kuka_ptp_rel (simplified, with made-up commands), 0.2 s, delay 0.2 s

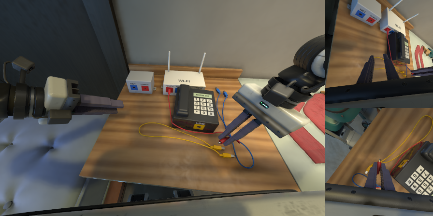R joints 112 75 -101 135 -66 82 -49, 284 -215 92, -9 28 -96, 95 32 0, 11. L joints 119 80 -114 141 93 -39 -108, 395 129 144, 42 -64 -64, 0 -71 71, 29. Torso joints 259. Base. Head -4 50. Camera 147 -5 423, 64 -5 -77, -7 -100 0

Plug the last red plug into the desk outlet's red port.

R: PTP_REL {A1 0.04, A2 0.20, A3 0.05, A4 0.19, A5 0.03, A6 0.09, A7 0.03}
R: GRIP(0.0)
L: PTP_REL {A1 -0.03, A2 -0.16, A3 0.03, A4 0.06, A5 -0.21, A6 0.07, A7 0.33}
SET_base({forward 0.0, left 0.0, turn_left 0.53})
